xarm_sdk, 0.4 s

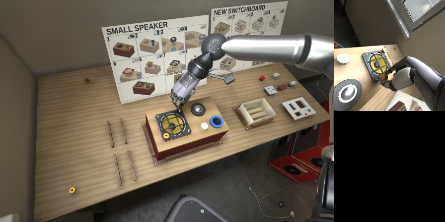R 440 -256 168, 0 0 -100, 26 97 0, 7, tips 13 24 104, 13 51 106, 6 37 57, -8 35 51. Base. Camera 338 49 630, 23 -47 -85, -82 -56 9
arm.set_servo_cartesian([439.8, -255.9, 168.3, 180.0, -0.2, 165.0])
arm.set_gripper_position(76)
arm.move_thumb(12.9, 23.9, 104.4)
arm.move_index(13.0, 50.7, 105.7)
arm.move_middle(5.8, 36.6, 57.1)
arm.move_ring(-8.4, 34.8, 50.8)
base.move(0.0, 0.0, 0.0)

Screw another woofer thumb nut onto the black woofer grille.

arm.set_servo_cartesian([439.9, -256.3, 166.8, 180.0, -0.2, 164.9])
arm.set_gripper_position(0)
arm.move_thumb(13.8, 34.9, 101.4)
arm.move_index(15.0, 40.8, 102.2)
arm.move_middle(5.3, 36.6, 56.9)
arm.move_ring(-8.4, 34.6, 50.1)
base.move(0.2, 0.0, 0.0)
